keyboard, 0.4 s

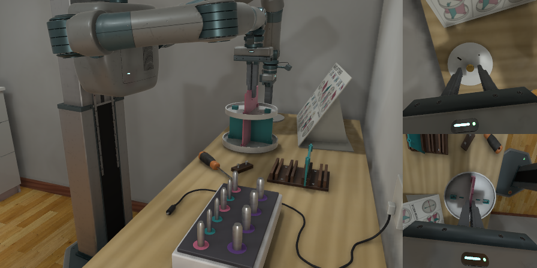R 181 260 1204, 1 100 0, -91 0 41, 4. L 315 405 1566, 0 100 0, -34 0 -94, 48. Base. Camera 456, 0 32 95, 100 1 0

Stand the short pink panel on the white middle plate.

R> d1 r4 x4
